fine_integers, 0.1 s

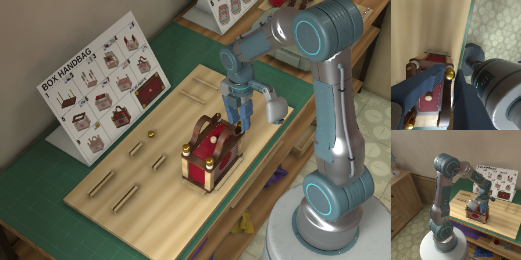R 387 -82 170, -16 -1 -99, -99 -6 16, 25. Camera -260 774 1404, 45 -46 -76, -71 -70 0
38733,-8243,17024,22027,-20722,-1653,2543

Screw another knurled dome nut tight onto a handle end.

38850,-8803,16821,26303,-14297,-1040,2542
